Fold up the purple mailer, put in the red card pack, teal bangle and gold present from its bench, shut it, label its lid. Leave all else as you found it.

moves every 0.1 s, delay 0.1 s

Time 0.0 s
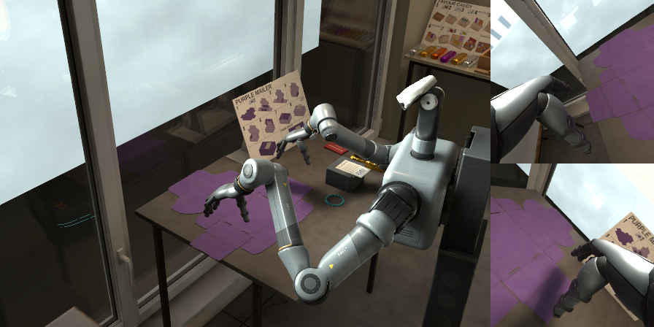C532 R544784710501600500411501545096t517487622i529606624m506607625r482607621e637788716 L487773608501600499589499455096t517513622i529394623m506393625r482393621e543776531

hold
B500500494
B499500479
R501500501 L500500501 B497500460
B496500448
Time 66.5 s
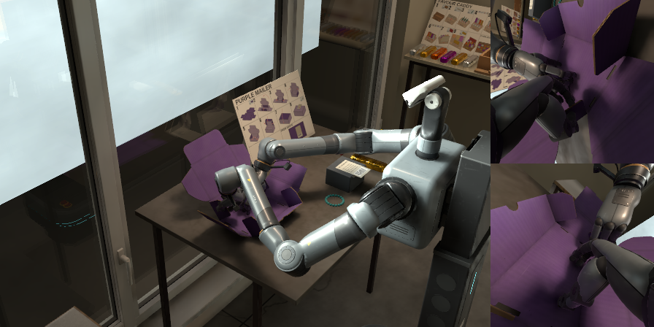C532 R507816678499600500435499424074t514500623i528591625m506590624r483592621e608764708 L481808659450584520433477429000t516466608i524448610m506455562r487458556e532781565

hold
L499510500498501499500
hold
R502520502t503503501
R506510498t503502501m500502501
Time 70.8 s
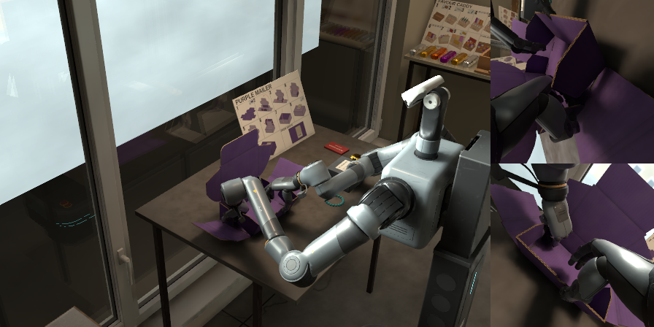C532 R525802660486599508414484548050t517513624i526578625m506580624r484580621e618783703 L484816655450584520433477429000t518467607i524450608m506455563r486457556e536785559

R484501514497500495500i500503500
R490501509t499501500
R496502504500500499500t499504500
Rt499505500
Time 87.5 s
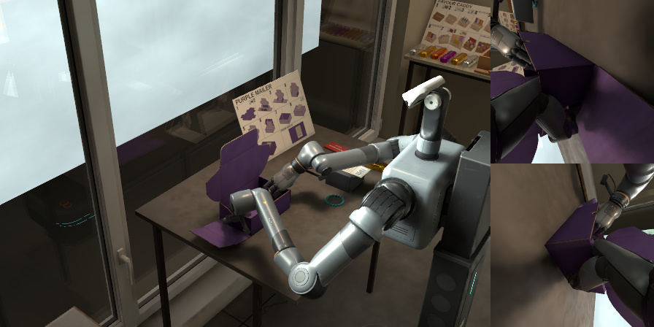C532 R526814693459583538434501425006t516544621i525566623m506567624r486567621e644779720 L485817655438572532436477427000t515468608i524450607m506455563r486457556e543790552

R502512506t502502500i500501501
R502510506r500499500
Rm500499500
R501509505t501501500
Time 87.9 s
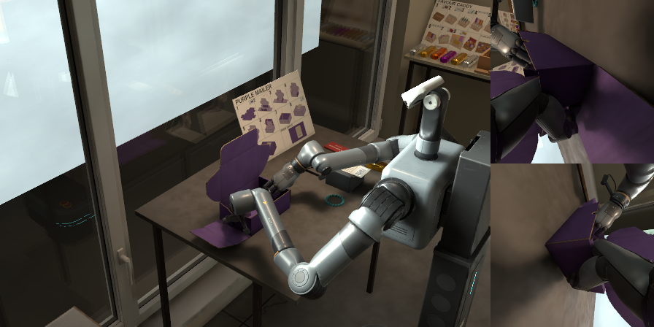C532 R526814694460583539434502425007t517544622i525568624m506568624r486567621e644778720 L485817655438572532436477427000t515467608i524450607m506455563r486457556e543790552

R502508505 L500509501
hold
hold
Rt500501500
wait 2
L499501502500500500500
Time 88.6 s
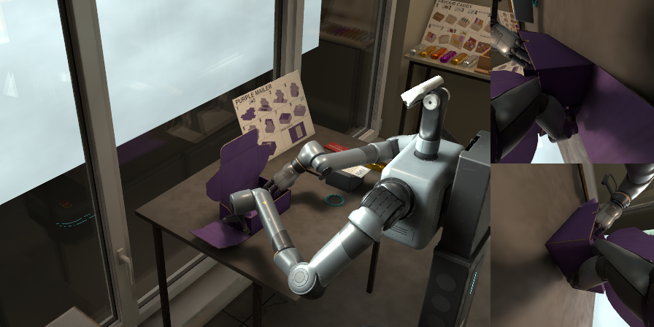C532 R526814694459583539434503425008t517544622i525568624m506568624r486568621e644778720 L485817655438572531436477427000t515468608i524450607m506455563r486457556e543790552

hold
hold
R501508504
L500503499
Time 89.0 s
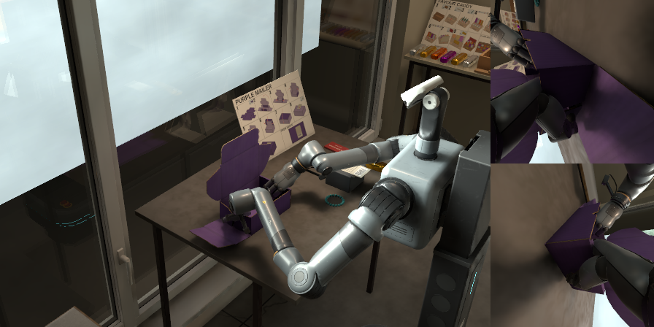C532 R526814694459583539434503425008t517544622i525568624m506568624r486567621e645778720 L485816656438572532436478426000t515467608i524450608m506455563r486457556e542790552

L500501501500500500500
hold
R500508503t500502499
hold
Lt506479489i499516487
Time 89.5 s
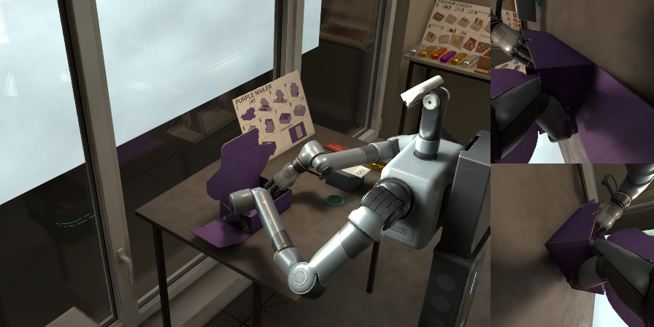C532 R526814694459583539434502425008t517543622i525568624m506568624r486567621e645778720 L485816656439572532437479426000t514467608i524451608m506455563r486457556e543790552

Lt502492497i499507496
R500507503 L499501501t500501500i500499500
L499501501t500501500
Lt500502499i500498500
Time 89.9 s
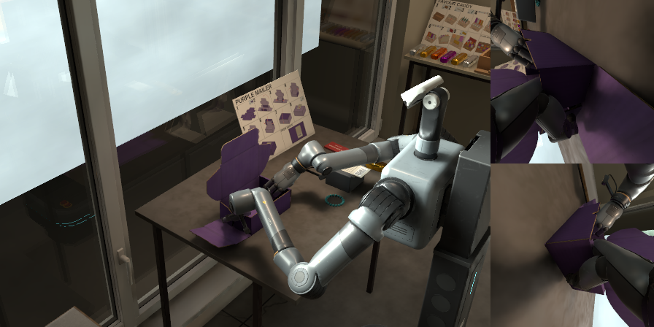C532 R526814694459583539434502425008t517543622i525568624m506568624r486567621e645778720 L485816656438572532436478426000t514469609i524450608m506455563r486457556e543790552

Lt500502499i500497500
Lt501504499i501493500m500500501r500500501
Lt502504500i501491501m500501505r500501505
Rt499503499 Lt503503500i501492501m500502507r500501506
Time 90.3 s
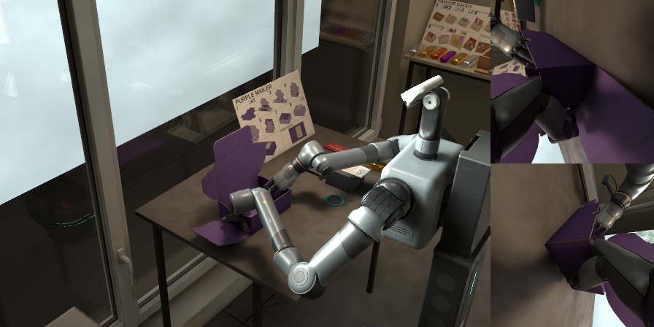C532 R526814694459582539434502425008t517543622i525568624m506568624r486567621e645778720 L485816656438572532436478426005t515472608i525445608m506455564r486457557e543790552

Lm500502508r500501505
Lt502500499m500500506r500501505
R501507503 Lm500499504r500501504
Lm500499503r500501504
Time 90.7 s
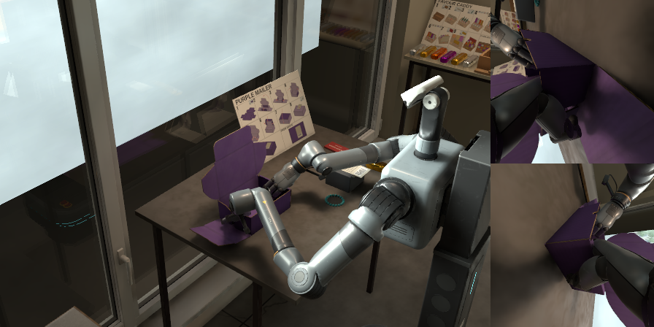C532 R526814694459582539434502425008t516543622i525568624m506568624r486567621e645778720 L485816656438572532436478426009t518474607i525439609m506457573r487459564e543790552

L500504500499501501500t501499500
L500506499498501502500t500499500
Rt500503499 L500503499
L500499499t500496499i500504498m500500499r500500499
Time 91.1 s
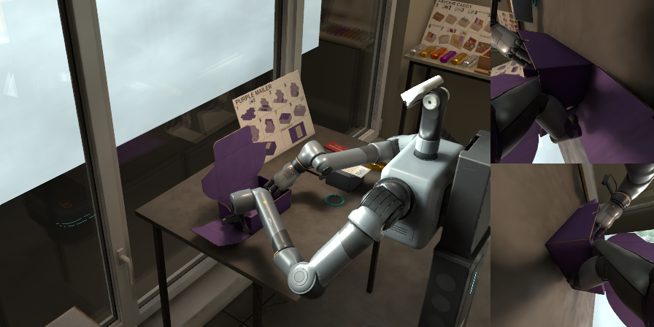C532 R526814694459583539434502425008t516543622i525568624m506568624r486567621e645778720 L485816655437571531436476427009t518473607i525439609m506456575r487460567e542790552

L500498500t500490497i499510495m500500497r500500497
Lt501485494i499514492
Lt500490496i499509495m500500497r500500497
Lt499504502i501491504m500500502r500500502
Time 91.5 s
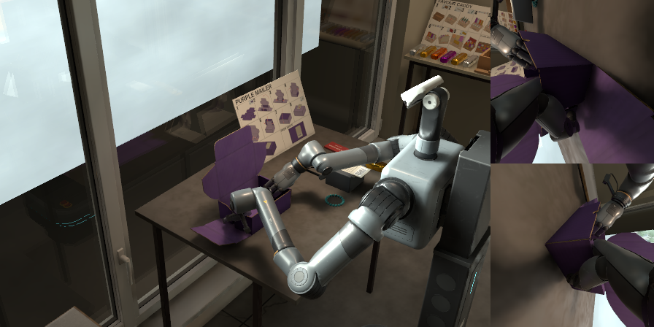C532 R526814694459583539434502425008t516543622i525568624m506568624r486567621e645778720 L485816655437572531436476427000t518465605i525447605m506456572r487460564e542789551

Rt501502499 L499501500t499505503i501489505m500500503
Lt499505503i501489505r500500503
L500500500t499503502i500497501
L501499500i500502500
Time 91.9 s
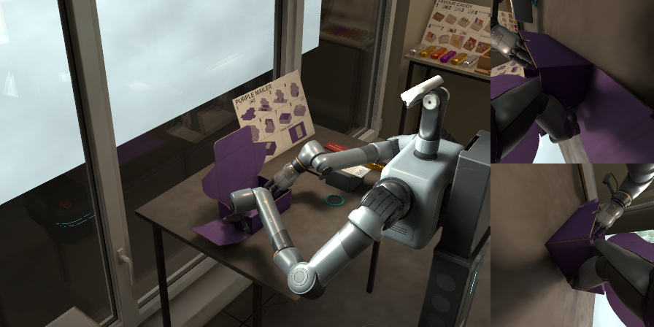C532 R526814694459583539434502425008t516543622i525568624m506568624r486567621e645778720 L485816655437571531436476427007t517470608i525436610m506456575r487460567e542789551

R500506502
hold
R500507502 L500501501t500499500
hold
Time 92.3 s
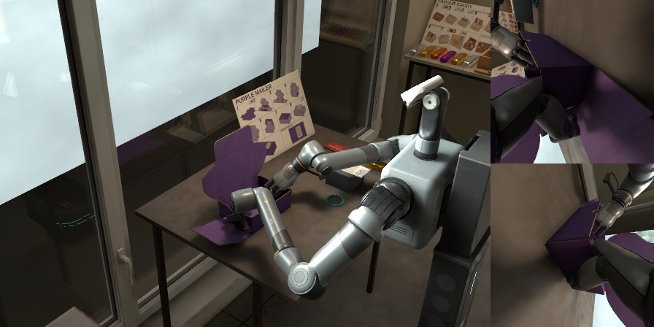C532 R526814694459582539434502425008t517543622i525568624m506568624r486567621e645778720 L485815655437571531436476427007t517471609i525439609m506456575r487459567e542789551

Lt500498500
R500508502t500507498i500497499m500498500
R500511503t501512495i500494498m500497499r500498500 Lt501498499
R501514503t501513495m500497499
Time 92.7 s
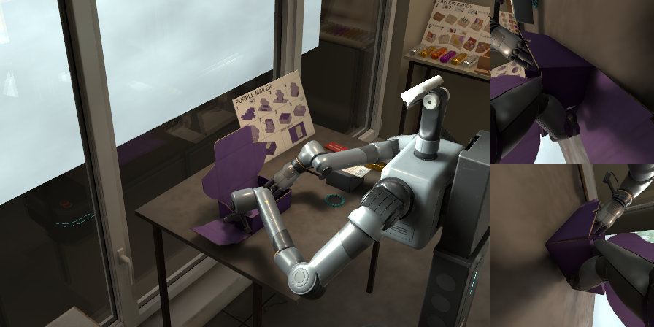C532 R526814694459582539434502425007t516544622i525567624m506567624r486566621e645778720 L485815655437571531436476427006t517469609i525439609m506456575r487459567e543789551

R501516503i500496499r500498499
R500517503t503511496i500496499m500497499r500497499
R500518503t503511496
Rr500498500
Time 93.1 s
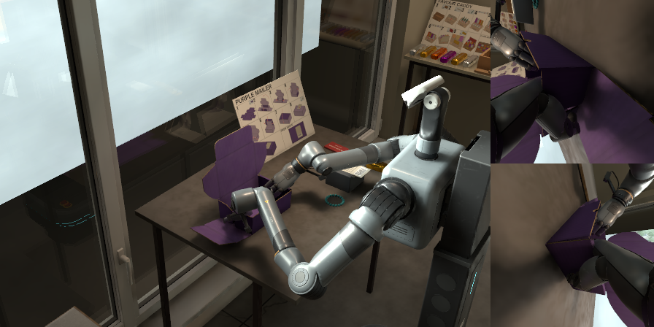C532 R526814694459583539434502425005t516544622i525566624m506566624r486566621e645778720 L486815655437571531436476427004t518468608i525439609m506456575r487459567e542789551

R501519503
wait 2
Rt503510497m500498500
R501519504t502507498i500498500m500499500 Lt500501500
Rt502505499i500499500
R502519505t502504499i500501500m500500499 Lt499501500
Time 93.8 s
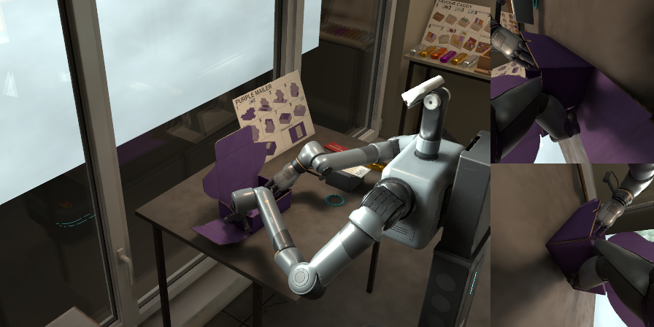C532 R526814694459583538434501425006t515543622i525566624m506566624r486565621e645779720 L486815655437571531436476427005t518469608i525439609m506456575r487459567e542789551

R502519505t502503499m500501500
R502519505t502503499r500499500
R502519506t502502499i500501500
R502519506 L498502503t500499500
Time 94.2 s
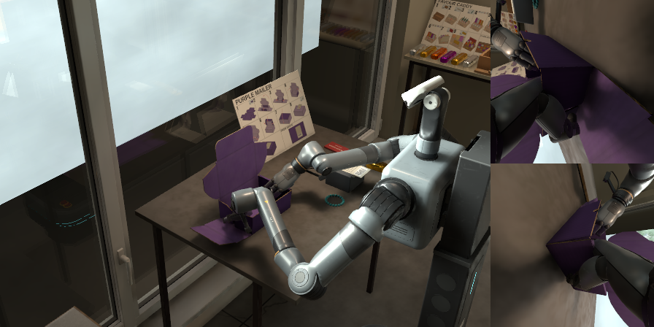C532 R526815694459583538434502425008t516543623i525567624m506567624r486566621e645778720 L486815655437571531436476427006t517469608i525439609m506456575r487459567e542789551

L498502503500501500500
hold
Rt501502500
Lt501500500
hold
R502519506 Li500504500
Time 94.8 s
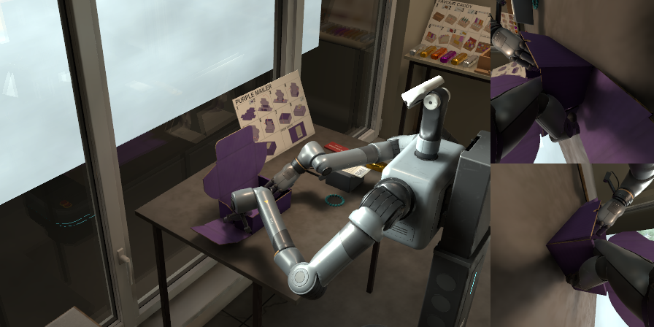C532 R526815694460583538434502425008t517542623i525567624m506567624r486566621e645778720 L485815655437571531436476427005t517469608i525439609m506456575r487459567e542789551

L497502503i500506500
L496502504499499499500
Li499506499
Rt501501499 L497502504500500499500i499506499
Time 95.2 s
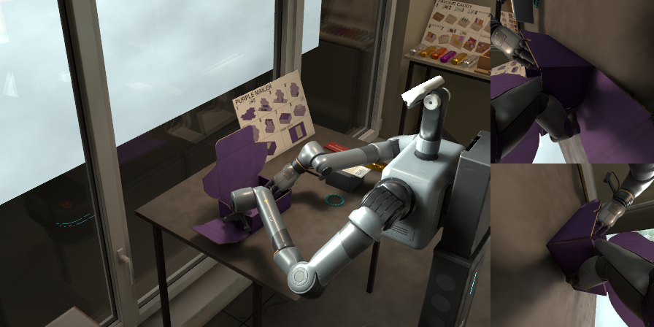C532 R527815694460583538434502425008t517542623i525567624m506567624r486565621e645778720 L485815655437572530436475427002t518469608i525444609m506456575r487459567e542789552

Lt500498499i500502499r500500499
L498502502t500494498i500504497m500500498r500500497
R502519505i500501501 Lt501489495i499507494m500500497
R501519505t500502500 L498504501t501487494i499510493r500500497
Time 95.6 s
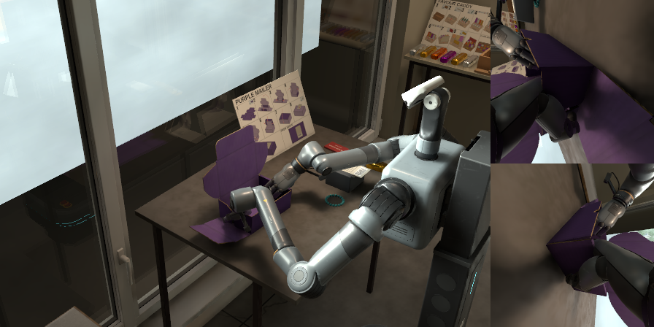C532 R527815694460583538434502425009t517542623i525567624m506567624r486565621e645778720 L485815655438572531436476427000t518467607i524448608m506456574r487459565e542789552

L498507501m500500497r500500497
L498509501t502487494i499512492m500500497r500500497
L498510502m500500497r500500497
L498511502m500500497r500500497
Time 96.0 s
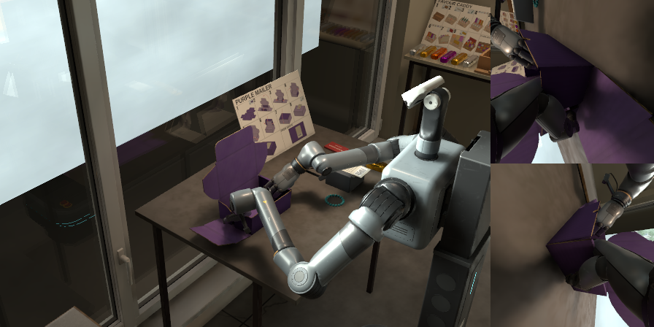C532 R526815694460583538433502425009t516541623i525566624m506567624r486565621e644778720 L485816655438572531436477427000t518466607i524448608m506456570r487459562e542789552

R502520506 L498513502
L498514502i499511493m500500497r500499497
L498515502
R502521506 Lm500500497r500499498
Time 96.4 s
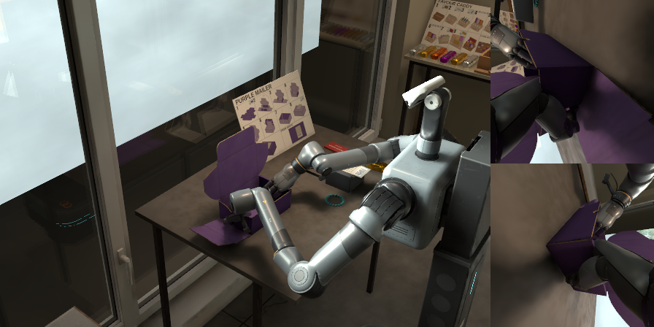C532 R526815694460583538433502426009t516541623i525566624m506567624r486565621e644779720 L485817655439573530436477427000t518466607i524449608m506456566r487458559e542789552

L498514502
hold
hold
R502518506502498500500t501502499 L498514502
R502515506502498499500t500492501i501506501m500504501r500505500 L498515502
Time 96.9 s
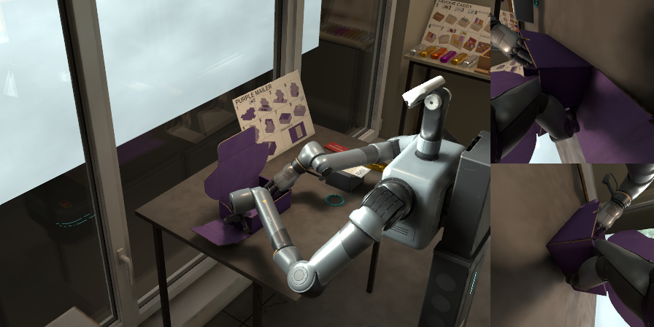C532 R526815694460583538433502426009t516541623i525566624m506567624r486565621e644779720 L485817655439573530436477427000t518466607i524449608m506456564r486458557e542789553

R502512505501499499500t500479501i501512501m500511501r499510500 L498516502
R502509505500499498500t500472500i501514500m500513500r499515500
R501507504500498498500i501514501m500510500
R500504504499498498500i501514501
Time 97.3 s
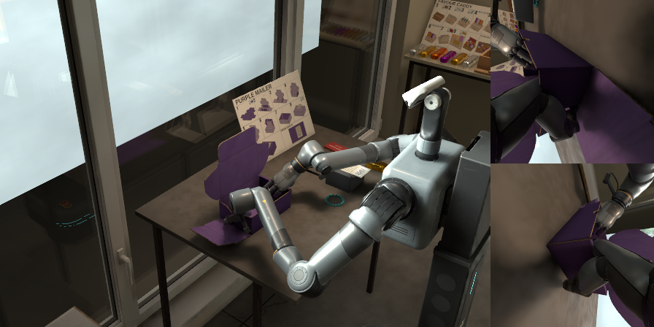C532 R527815694463585538433504426033t517524624i526571624m506576625r485575621e644778721 L485817656439574530436477427000t518466606i524449608m506456564r486458557e542789553

R500501503498498498500t500496500i501513501 L497515501
R499499502498498498500i501512500
R498498501497499496500
R495498499495500492500i500498500 L497515500
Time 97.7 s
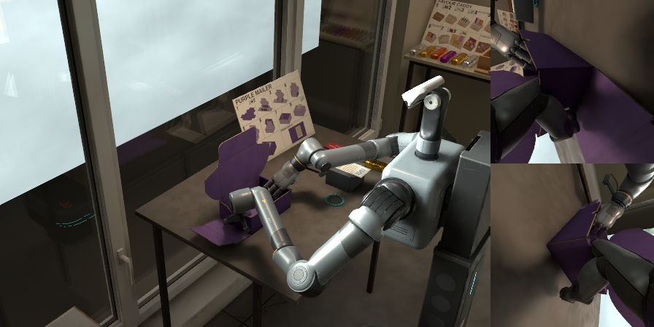C532 R528814695465586537434505425054t517513623i527585625m506581625r484581621e643776721 L485817656440574530436477427000t518466606i524449607m506456564r486458557e541789553

R492499496492500487500i499494500
R490500495490501484500
R490501494489501483500
R492501493490501484500
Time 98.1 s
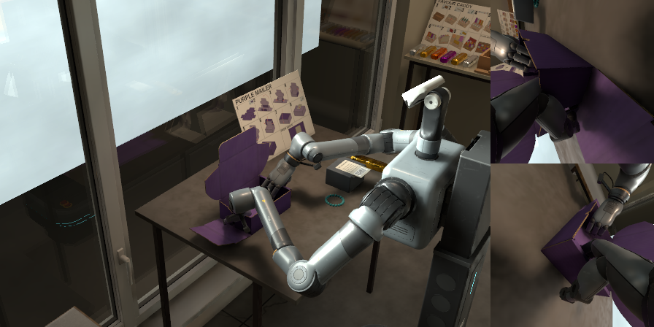C532 R527813693481594528435509425053t517513624i527582625m506581625r484581621e634771721 L485817656440574530436477427000t518466606i524449607m506456564r486458557e541789553

R495501492493501486500
R497501492495501489500
R497503493496500491500
R497504494497500492500
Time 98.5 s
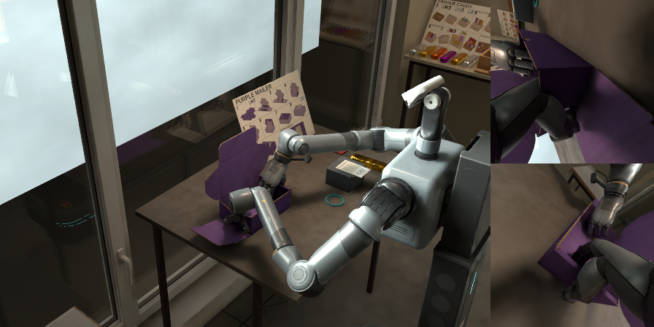C532 R526813689501599517436514424052t517513624i527581625m506581625r484581621e624768719 L485817656440574530436477427000t518466606i524449607m506456564r486457557e541789553

R498508497
R498511499500500498500
R498510501500500499500
hold
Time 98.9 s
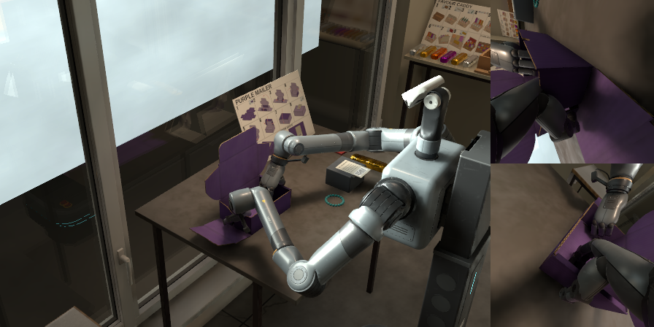C532 R526815687508599514438516424052t517512624i527581624m506581625r484581621e621768717 L485817656440574529436477427000t518466606i524449607m506456564r486457557e541789553

hold
R498509501
R498511502 L497516501
R498514502
R498517502i500501501
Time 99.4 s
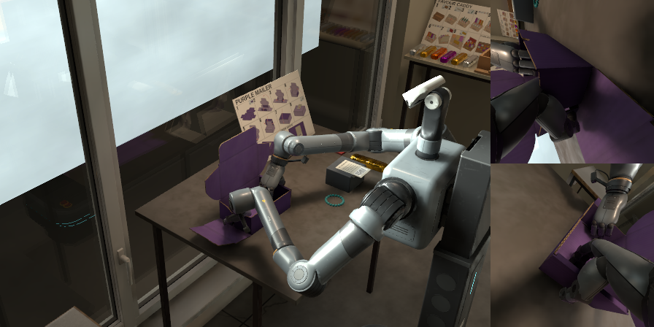C532 R526815687507599514438515423052t517512624i527580624m506581625r484581621e621768717 L485817656440574530436477427000t518466606i524449607m506456564r486457557e541789553

R498519502
R498520503t501502500i500502501
R499521503t501503500i500503501 L497517501
Ri500504501
